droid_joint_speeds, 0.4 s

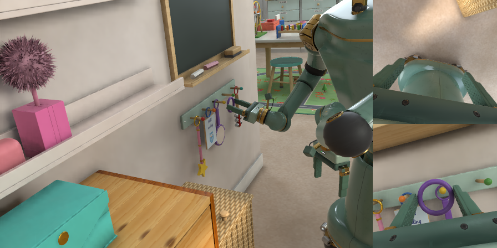R joints -18 45 -8 109 -59 -98 158, 400 -521 640, 68 -66 31, -70 -72 0, 67. L joints 99 16 -119 132 83 -93 152, 330 59 551, 0 0 -100, 0 -100 0, 110. Torso joints 62. Camera 923 891 1167, -20 -91 -37, -96 26 -12

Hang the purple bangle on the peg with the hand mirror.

[-0.03, 0.01, 0.03, -0.02, -0.01, 0.00, 0.05, 0.43, 0.00, 0.00, 0.00, 0.00, 0.00, 0.00, 0.00, 0.00, 0.000]
